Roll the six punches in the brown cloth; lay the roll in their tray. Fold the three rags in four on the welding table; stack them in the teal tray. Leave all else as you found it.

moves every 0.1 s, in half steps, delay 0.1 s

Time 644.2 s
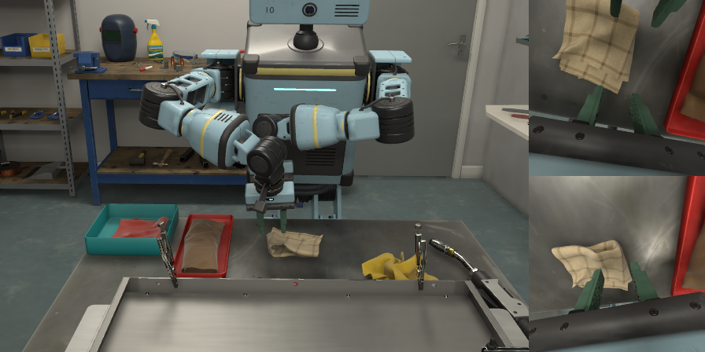C521 R507648545508596526400508502043e439578570 L508649572507598479400507503044e578583562

R504518498501496497500 L500516478494498497500
R504520498501496497500 L499518476494496497500
R504522498499496498500 L500520478494496497500
R502522499499498498500 L500520482495498498500
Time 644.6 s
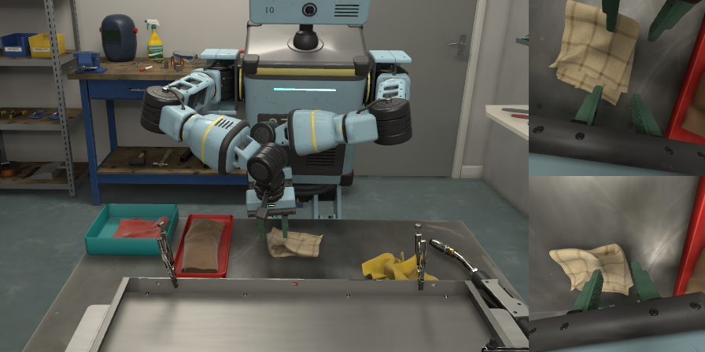C521 R508652545509596527400509500043e440580570 L508652567509597476400510501043e577584562

R502522499499498498500 L499520489
R502522499 L500522496498500501500
R500522500e504504498 L499522498
R500522500 L500522500
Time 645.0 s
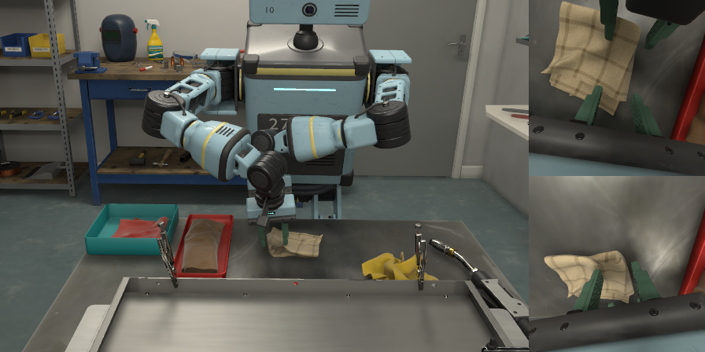C521 R508656545510596526401510499043e440583569 L508657565509596473400510500043e576586562

R500522500 L501522502
R500520500 L500520500
R500516500 L500518500
R500512500 L500512500
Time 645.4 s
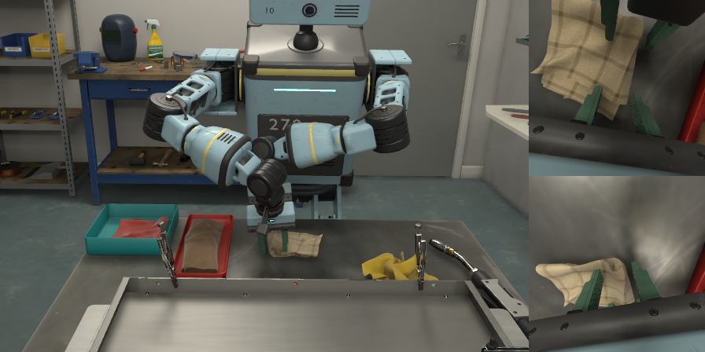C521 R508661545510596526401510499043e441584569 L508661565510596473400510500043e575588563

L500506500
hold
hold
L500500500
R500504500502500499495 L500500500500500500495
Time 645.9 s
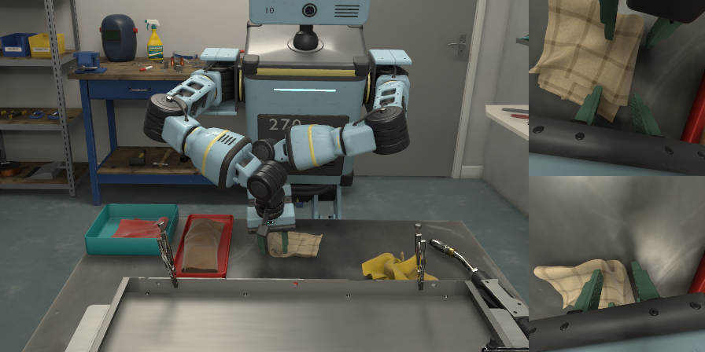C521 R508662545510596526401510499043e442585569 L508662565509596473400510500043e575589563

R503504501 L502500499
R505502502499500498495 L504500500500500500493
R507502501
R507502501500500500494 L504500500500500500495
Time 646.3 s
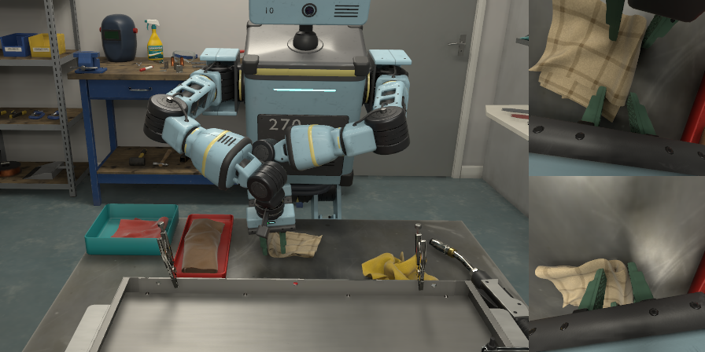C521 R508662545510596526401510499034e442585569 L508662565509596473400510500033e576589563

R507502501 L506500499
R506502499502500499494 L506500499500500500495
R506502499 L504500500
R504500500500500500495 L504500498500500500494
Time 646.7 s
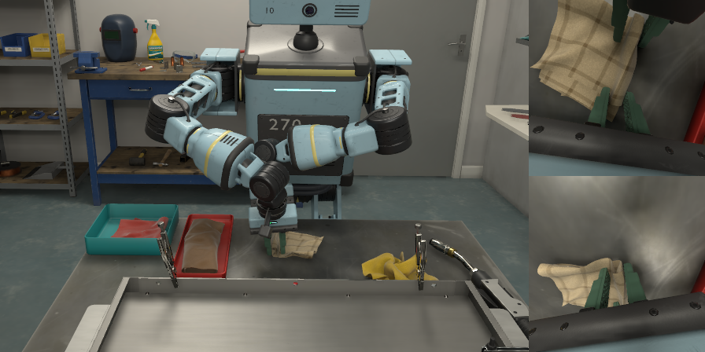C521 R509662545510596527401510499022e443585569 L509662565509596473400510500023e577589562

R504502500 L504500498
R504502500500500500494 L504500500500500500495
R504502500 L506500499
R504502500500500500495 L506500499500500500496
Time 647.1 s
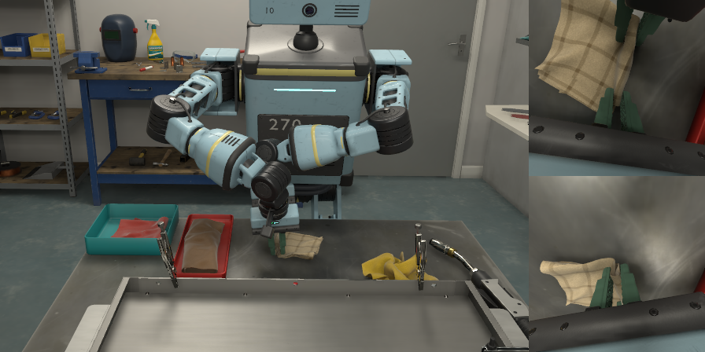C521 R510662544510596527401510499013e444585568 L510662565509596473400510500012e578589562

R504502500 L504500500
R504502500500500500495 L504500500500500500495
R504502500500500500495 L504500500500500500495
R504502500500500500495 L504502500
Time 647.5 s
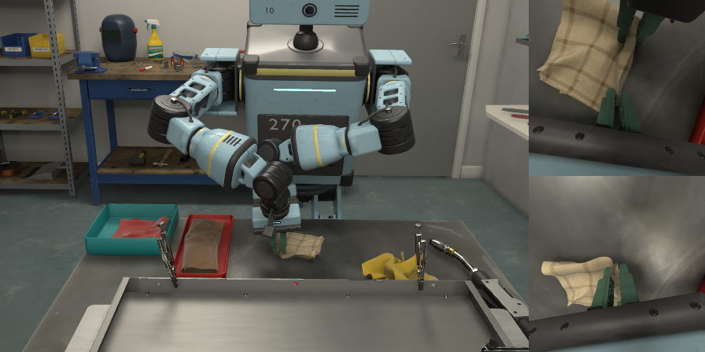C521 R511662544510596527401511499010e444586568 L511662565509596473400510500009e579589562

L503502501
hold
L500500500
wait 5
R504494500 L504490500
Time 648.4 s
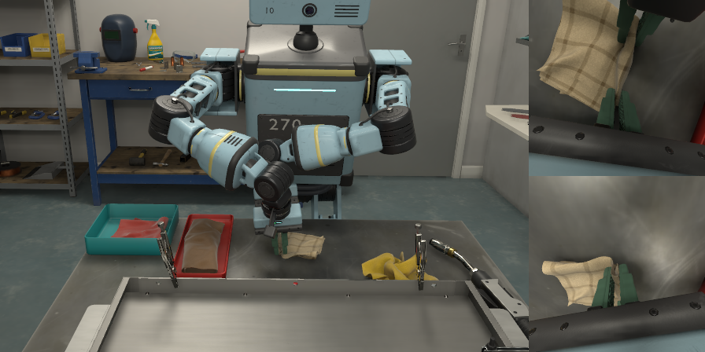C521 R512662544510596527401511499010e445586568 L512662565509596473400510500008e579589562

R507482501 L507480501
R511470499499500503500 L511470499501500502500
R512462498 L513462500
R512458498500500504500 L512456501499500503500
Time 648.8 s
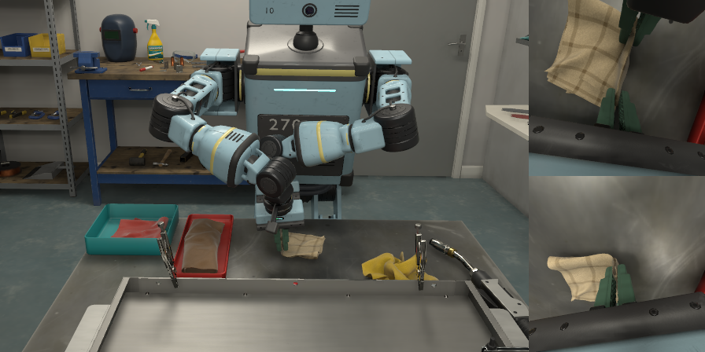C521 R514657544509596527400510499005e446582568 L513657565509596473400509500008e582585561

R509456500500500504500 L509456500500500504500
R506452499500500504490 L508454498501500506500
R506450499501502506500 L506452499501500506500
R504450498500502509500 L504450500499500507500
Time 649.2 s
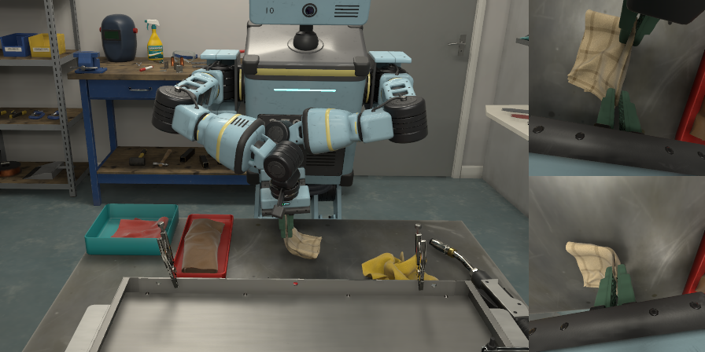C521 R515648544506596526400507499004e448578567 L515649565506596474400506500008e586581560

R503448496500500509500 L504448498499500507500
R501446497499500507500 L501448497500500509500
R496448497499502507500 L497450499502502508500
R487452497499502507500 L487450497501502506500
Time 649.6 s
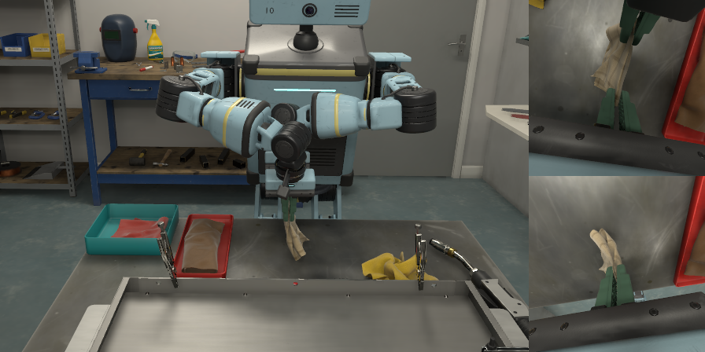C521 R516637544501596526400501499004e450572567 L516638565500596473400500501008e591576560

R478452496502502508500 L478450498501500506500
R467454497501502506500 L470456498499500507500
R462458497501502506500e480468510 L463458499
R461466498500500504500 L462466500500502504500
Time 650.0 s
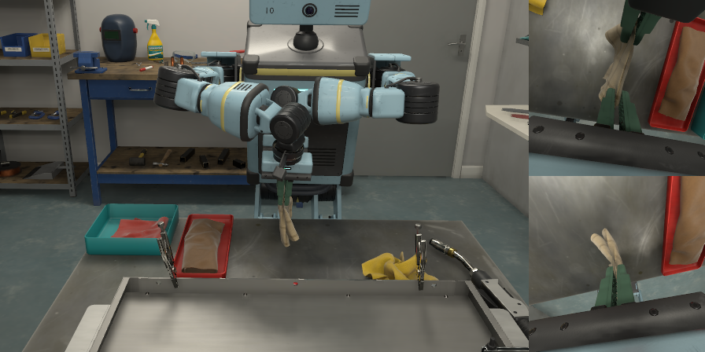C521 R512627543496596527400496501004e449566568 L512627564495596474400495501008e590571560

R461472498500500504500 L462472500500500504500
R457476500500500504500 L457476500500500504500
R455478501500500504500 L454478502500500504500
R454482502500500504500 L454482502500500504500
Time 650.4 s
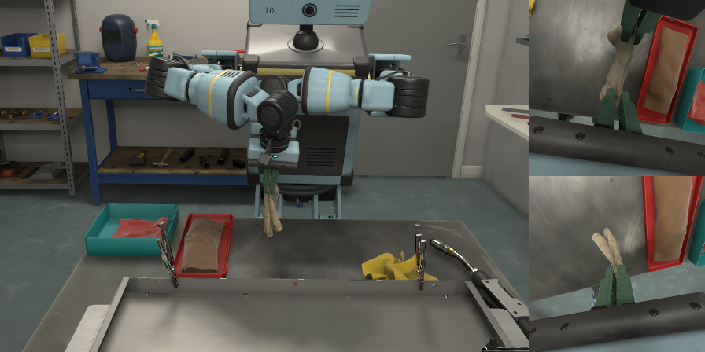C521 R503620543493596527400493501004e443561570 L503620564492596474400492502008e583568561

R457484500500500504500 L458484501
R466488500 L465488502499500503500
R475492499 L474492502
R486496498501500502500 L487496500
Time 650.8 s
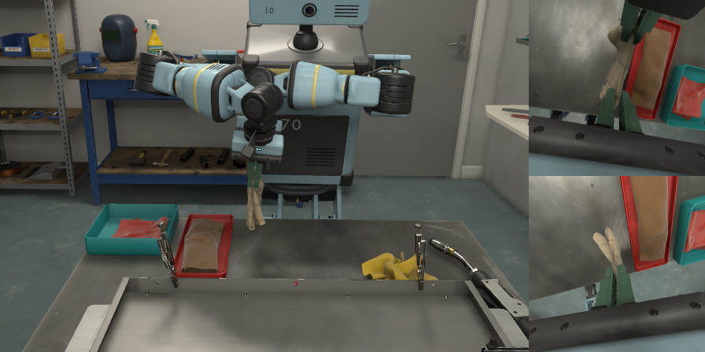C521 R494617544491596526400490501004e437559573 L494617565490596474401490502008e576567563

hold
hold
hold
hold
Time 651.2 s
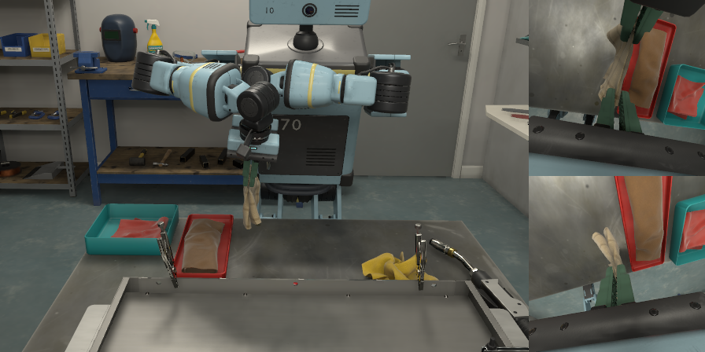C521 R492616543490596527401490501004e436559574 L493617565489596473401489502008e574566563

hold
R500500500
hold
B500499500
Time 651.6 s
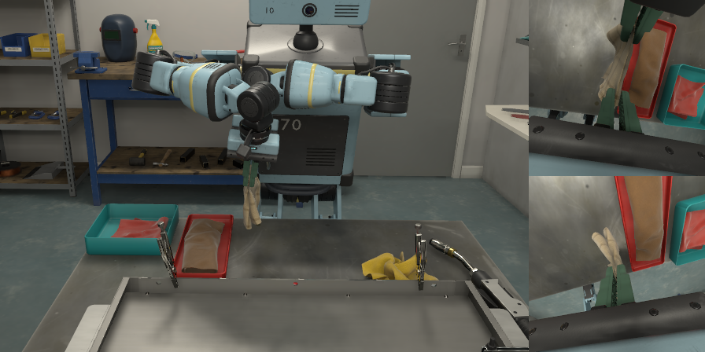C521 R492616544490596527401490501004e436559574 L493617565489596473401489502008e574566563

B500497500
B500493500
B499490500
B499487500
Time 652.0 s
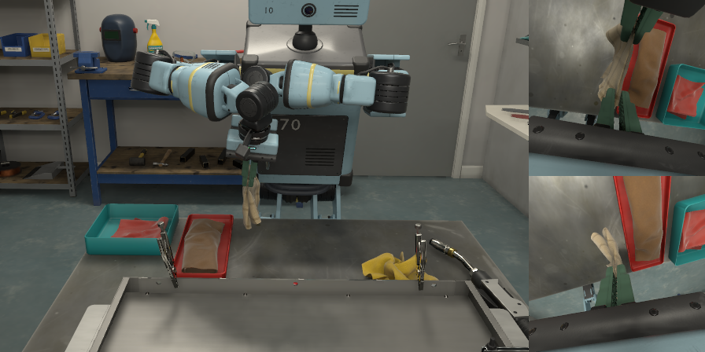C521 R491616544490596527401490501004e435559574 L492617565489596473401489502008e573566563

B499483500
B499480500
B498477500
B498475500
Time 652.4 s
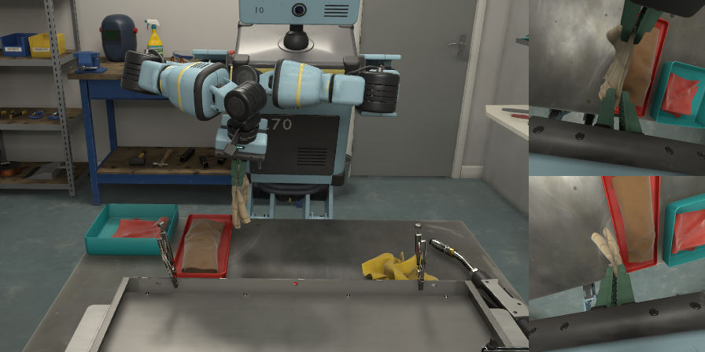C521 R484616544490596527401490501004e428559574 L485617565489596473401489502008e566566564

B498472500
B498470500
B498467500
B498466500
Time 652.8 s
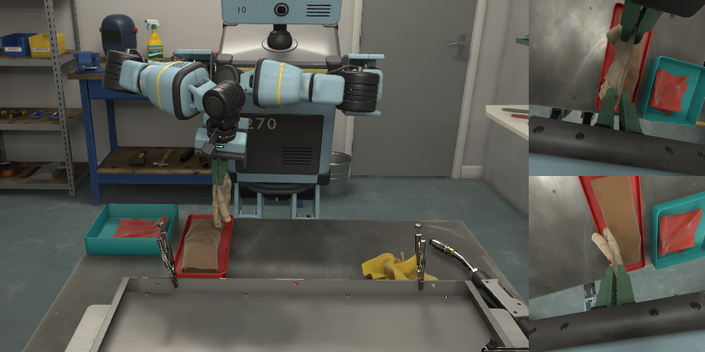C521 R472616546490596527401490501004e416559576 L473617567489596473401489502008e554566565

B498464500
B498463500
B498462500
B497461500
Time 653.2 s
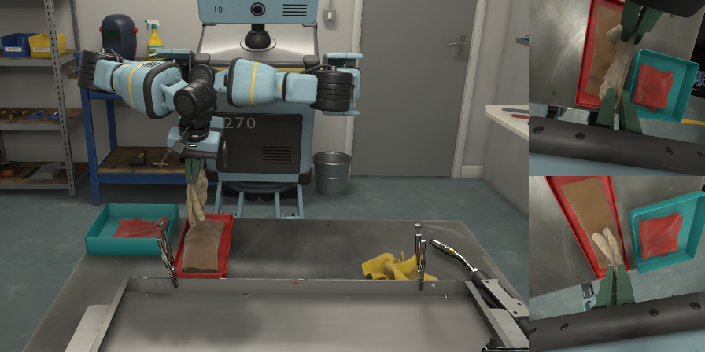C521 R457616547490596527401490501004e400559577 L457617568489596473401489502008e539566567

B497461500
B497461500
R500500500 B498461500
B498461500
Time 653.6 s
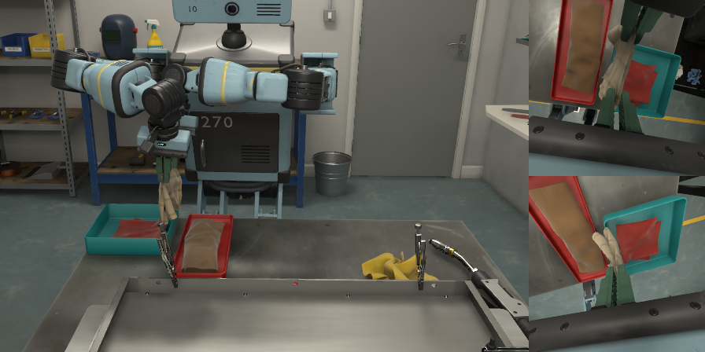C521 R440616549490596527401490501004e384559579 L440617570489596473401489502008e522566569

B498462500
B497463500
B497465500
B498466500
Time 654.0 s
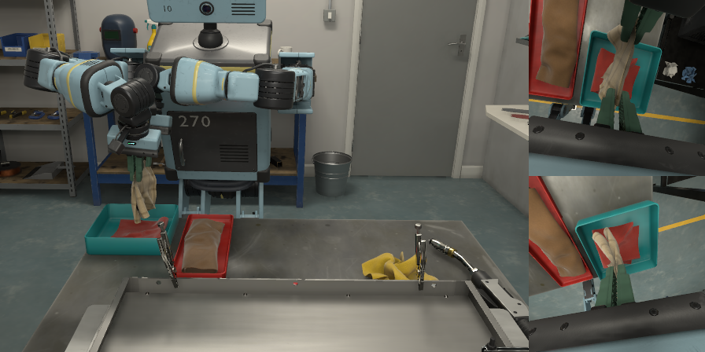C521 R423616550490596527401490501004e367559581 L424617571489596473401489502008e505566570

B498468500
B498471500
B498473500
B499475500
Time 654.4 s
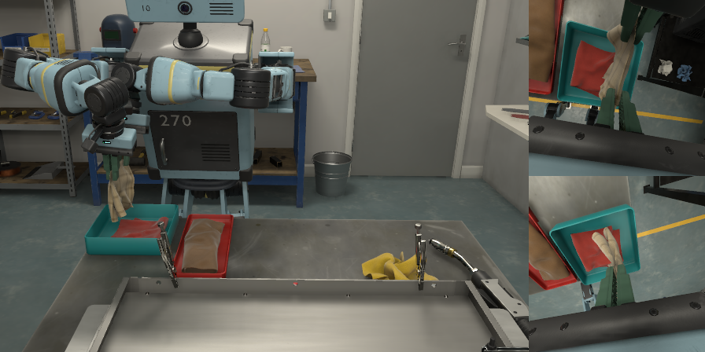C521 R409616552491596527401490501004e353559582 L410617573489596473401490502008e492566572

B499478500
B499482500
B499485500
B499488500
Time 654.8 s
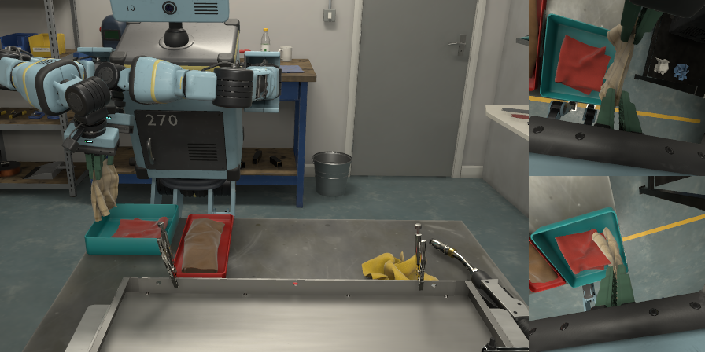C521 R400616553491596527401490501004e344559583 L400617574489596473401490502008e482566573

B499491500
B500494500
hold
hold
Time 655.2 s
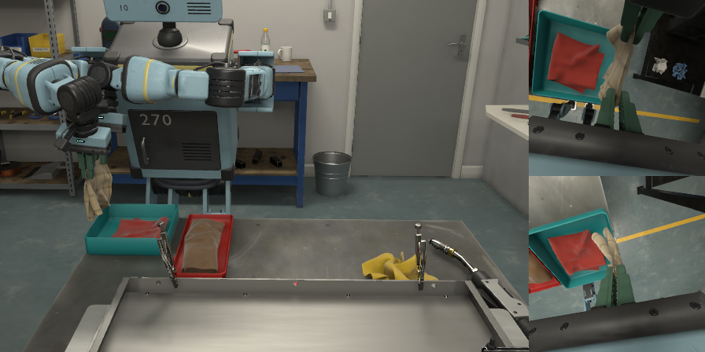C521 R396616553491596527401490501004e339559583 L396617574489596473401490502008e478566573

hold
hold
hold
hold
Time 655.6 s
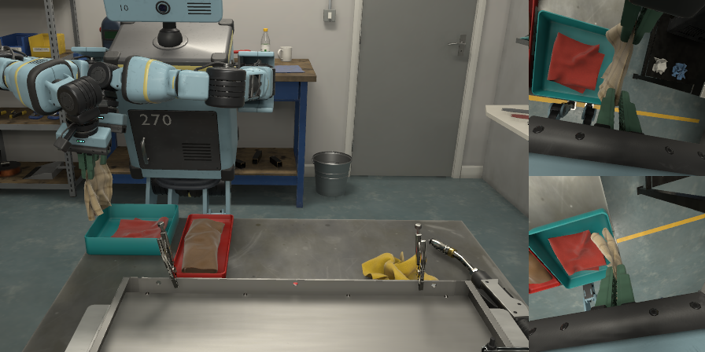C521 R396616553490596527401490501004e339559583 L396617574489596473401489502008e478566573

hold
hold
hold
hold
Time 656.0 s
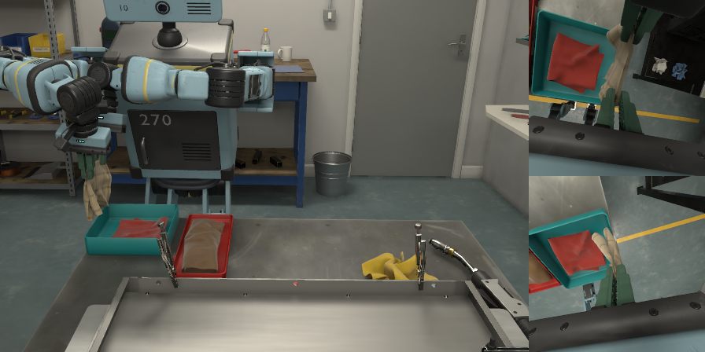C521 R396616553490596527401490501004e339559583 L396617574489596473401489502008e478566573

hold
hold
R488504504 L488504504
R474508507501500502500 L474510507501500502500
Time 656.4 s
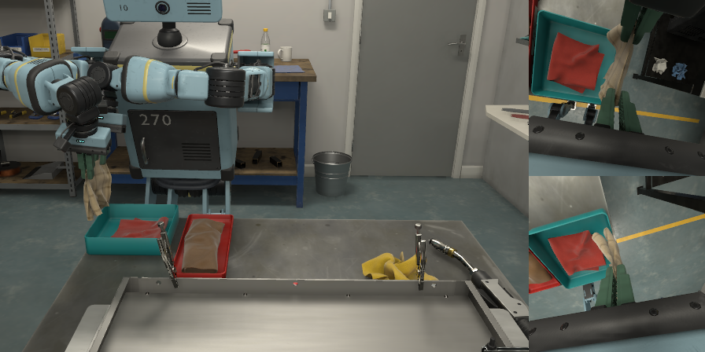C521 R396616553490596527401490501004e339559583 L396617574489596473401489502008e478566573

R463514510500500504500 L463516510500500504500
R459520512500500504500 L459520512498500505500
R465524511501500506500 L465524511499500507500
R473528509499500507500 L473528509499500507500
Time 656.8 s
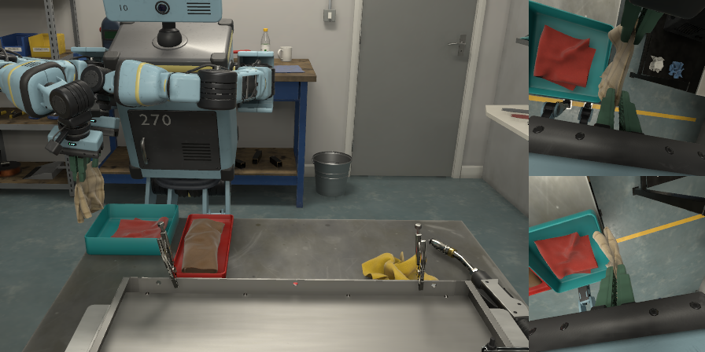C521 R389619555488596527401488501004e334560586 L389620576487595473401487502008e472568574

R487534505498500510500 L487536505500500509500
R498540501499500512500 L498540501501500511500
R509544500500498513500 L508546498501500515500
R515546499499498516500 L513548500499500516500
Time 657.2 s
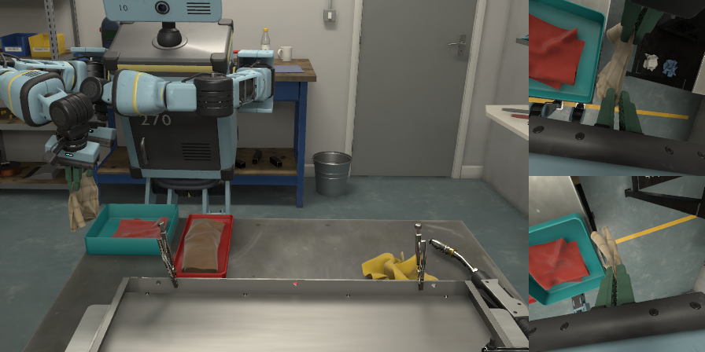C521 R385626557482595527402481501004e334563585 L386627577481595473402481502008e472573574

R522538500499500516500 L521538501501500515500
R525526501500500513500 L527526500500500513500
R534516500499500512500 L536518500500500513500
R543514500499500512500 L543514500500500513500
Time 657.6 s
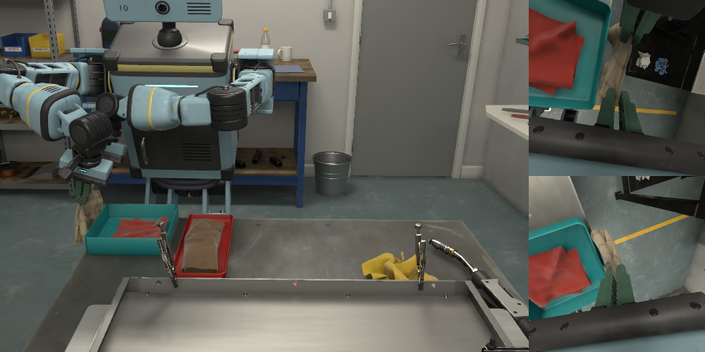C521 R390635556472592527404471500004e342566581 L390635577471592473405470501009e481580571

R550512501500500513500 L548512498501500511500
R554512499500500513500 L551512498501500511500
R551512498499500512500 L551512498501500511500
R547514500498500510500e567504490 L549514499501500511500
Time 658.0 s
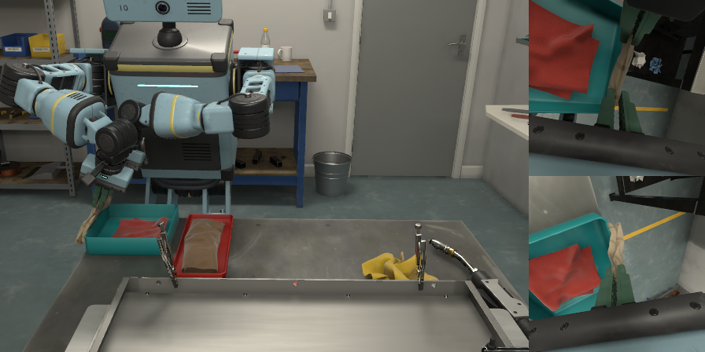C521 R400637556463589527408462500004e356568577 L400638577463589474408462501009e495584570

R545516499498500510500e564506494 L545518499500500509500
R546516498498500510500 L545518499498500510500
R545520499500500509500 L545518499500500509500
R543518500500500509500 L544520498500500509500
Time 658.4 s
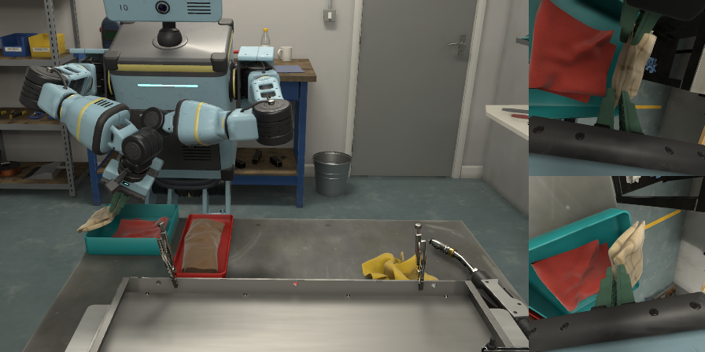C521 R410641556457586527411455501004e369570575 L410641577456586474411454501009e509588571

R543518500500498509500 L542520499500500509500
R540518499499498507500 L540520499500500509500
R540520499499500507500 L540520499499500507500
R540522499499500507500 L540522499501500506500
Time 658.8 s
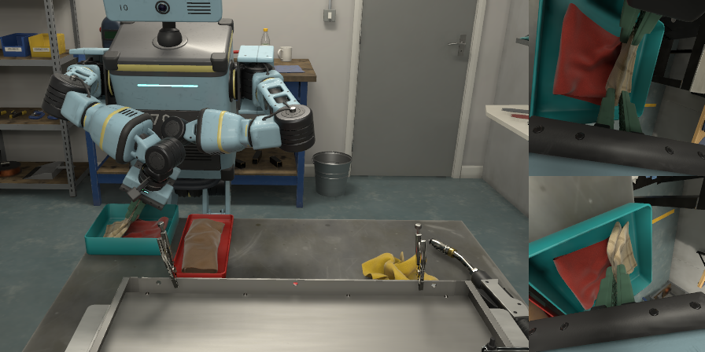C521 R419645556451583527414449500004e382575575 L419646576450583474414448501009e522592575

R538520500499500507500 L539520498501500506500
R534518500499500507500 L536518500501500506500
R529514499 L529516499500500504500
R521512501500500504500 L520512499499500503500
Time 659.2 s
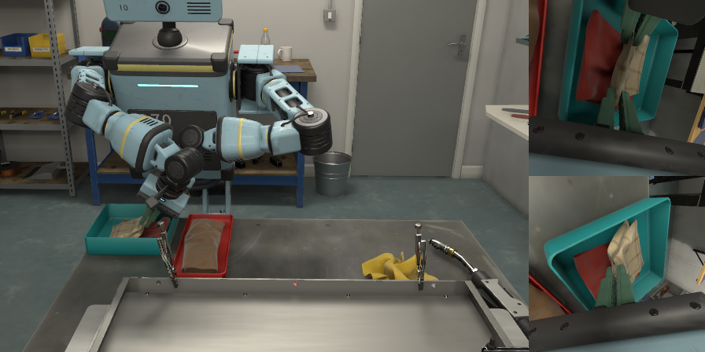C521 R427649556447580527417445500004e394580578 L428650576446580474417444501009e533596580

R509506500499500503500 L509506500
R503502501
hold
hold
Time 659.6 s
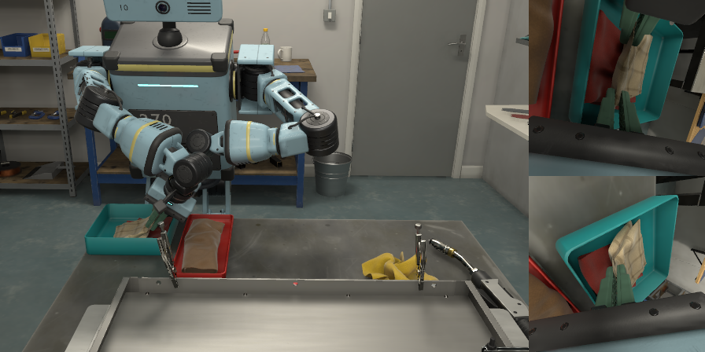C521 R430651555445579527418443500004e398582579 L430651576445579474418443501009e537597582

R500502500500500500510 L500502500500500500505
R500504500500500500506 L500504500501500502510
R500506500 L500506500
R500504500500500500506 L502504499500500500500
